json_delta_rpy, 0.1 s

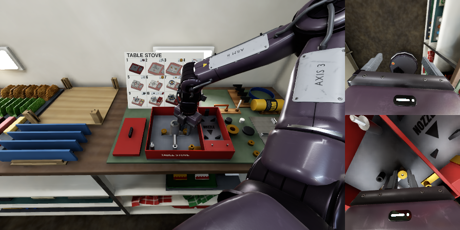R 425 -345 47, 1 0 -100, -98 -18 -1, 24. L 354 448 162, 0 0 -100, 71 -71 0, 110. Base. Head -36 43. Camera 121 -48 537, 59 -43 -68, -59 -81 0

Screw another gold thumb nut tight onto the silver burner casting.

{"right": {"position": {"x": 0.1, "y": 0.0, "z": 0.0}, "rotation": {"roll": 0.1, "pitch": 0.3, "yaw": -12.0}, "grip": 0.19}}
